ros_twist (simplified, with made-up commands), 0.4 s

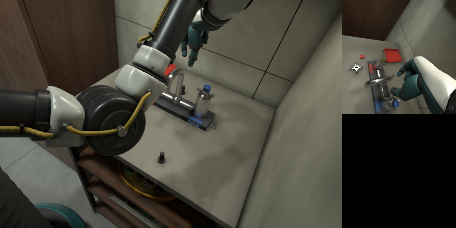R 567 -391 221, 0 0 -100, 74 67 0, 19, tips 15 23 125, 16 70 126, 7 43 74, -10 40 66, -22 39 60. Base. Camera 73 -540 500, 68 23 -70, 43 -90 11

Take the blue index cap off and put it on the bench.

twist: {linear: {x: 0.042, y: -0.145, z: -0.105}, angular: {x: 0.01, y: 0.00, z: -0.08}}
gripper: {position: 0.019}
thumb: {thumb_x: 0.000, thumb_y: 0.000, thumb_z: 0.000}
index: {index_x: 0.000, index_y: 0.000, index_z: 0.000}
middle: {middle_x: 0.000, middle_y: 0.000, middle_z: 0.000}
ring: {ring_x: 0.000, ring_y: 0.000, ring_z: 0.000}
little: {little_x: 0.000, little_y: 0.000, little_z: 0.000}
cmd_vel: {linear: {x: 0.000, y: 0.000}, angular: {z: 0.000}}
